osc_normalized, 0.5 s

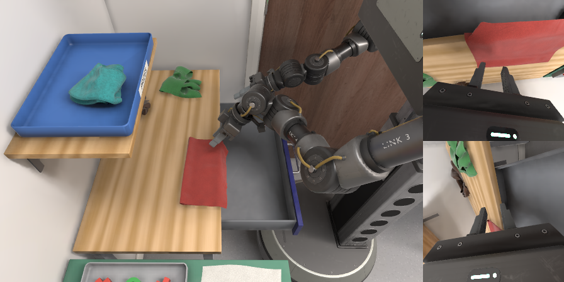R 404 -260 817, 82 0 -57, -57 0 -82, 30. L 494 -55 833, 58 5 -81, 23 95 23, 36. Base. Camera 477 516 1557, 3 -61 -79, -100 -2 -2

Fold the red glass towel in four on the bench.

[0.000, 0.000, 0.000, 0.000, 0.000, 0.000, 0.46, 0.061, -0.112, -0.027, -0.101, 0.055, 0.131, 0.30, 0.000, 0.000, 0.000]
